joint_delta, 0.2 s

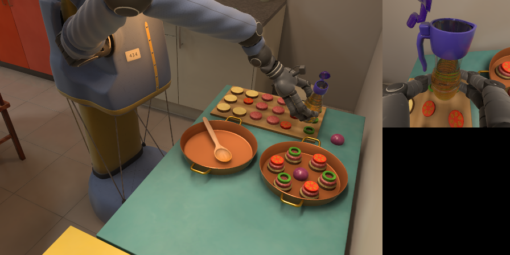R joints 125 17 -121 112 -39 -20 -96, 850 124 107, 66 35 -67, 25 -94 -24, 50, tips 0 -39 176, 15 33 178, -15 35 178. Torso joints 447. Base. Camera 1136 -894 729, -51 63 -59, 78 62 0

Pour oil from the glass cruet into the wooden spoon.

R503575501550546536463485t500522494i500482495m500482496 B500500500
